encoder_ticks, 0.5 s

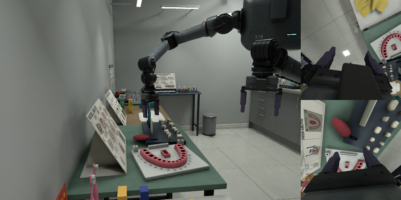R joints -15 79 -14 89 -61 -6 18, 300 -573 180, 1 7 -100, -93 37 2, 72. L joints 23 -10 -37 91 15 -115 24, 462 -33 299, 0 0 -100, 0 -100 0, 94. Torso joints 680. Base. Camera 1256 -12 467, -85 -50 -18, -51 86 -1
1881,2949,1889,3059,1356,1979,2252,72,2305,1937,1624,3079,2217,738,2326,94,680,0,0,2048

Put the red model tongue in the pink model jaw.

2052,2839,1762,2838,1345,1972,1847,72,2305,1937,1624,3079,2217,738,2326,94,680,0,0,2048
